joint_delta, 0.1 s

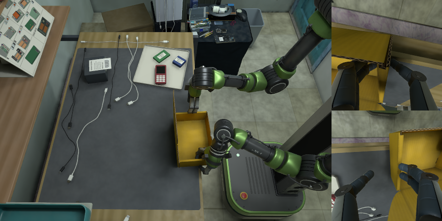R joints -13 8 105 -30 -108 -90, 522 -145 882, 11 22 -97, -9 97 21, 55, tips 0 -37 146, 12 34 146, -12 36 147. L joints -25 -1 104 -39 -104 -63, 484 118 824, 31 -8 -95, -7 99 -10, 26, tips 0 14 145, 12 -31 147, -12 -28 147. Torso joints 637. Base. Camera 623 476 1890, 1 -51 -86, -100 -1 -1

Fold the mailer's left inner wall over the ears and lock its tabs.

R498499498498502502499t500500500i500499500m500500500 L523487520534518494484t500496500i500502499m500503499 B500500500
